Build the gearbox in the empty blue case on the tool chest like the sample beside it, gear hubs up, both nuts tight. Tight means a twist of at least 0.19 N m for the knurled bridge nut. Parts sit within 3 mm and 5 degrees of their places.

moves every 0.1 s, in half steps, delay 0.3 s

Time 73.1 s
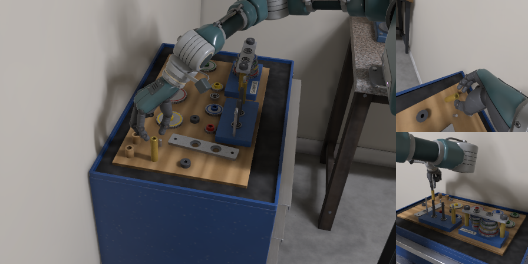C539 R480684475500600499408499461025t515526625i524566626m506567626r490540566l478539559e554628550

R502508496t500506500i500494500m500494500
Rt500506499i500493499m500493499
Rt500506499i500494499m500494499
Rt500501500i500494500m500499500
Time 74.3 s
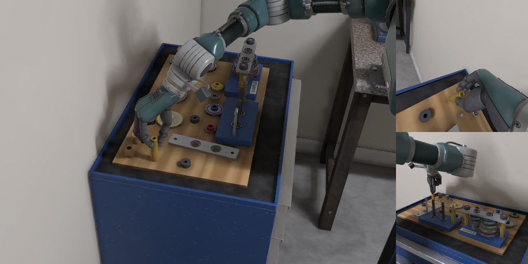C539 R480689475500600499408499461011t516533624i524558625m506559626r490540563l479540557e555631550

R528440508l500501498e506468524
R555434520e521464546
R580438530r500501498l500501498e534470558
R592446534e544478563
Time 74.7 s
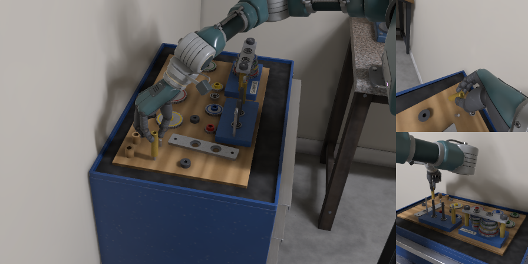C539 R481684475500600499408499461010t516533625i524557626m506559626r490540560l479540555e555629551

R598452537500500498500e550478564
R598452537r499502499e554476562
R598454535e556474558
R598454535500500498500e560474556
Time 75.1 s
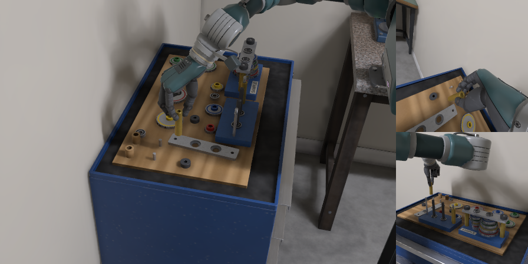C539 R498671482499600499408499461010t516533625i524557626m506559626r490541558l478541552e562623562

R598458537e566476555
R592464534e565480547
R572482525500500498500e556486538
R549498515e540494525
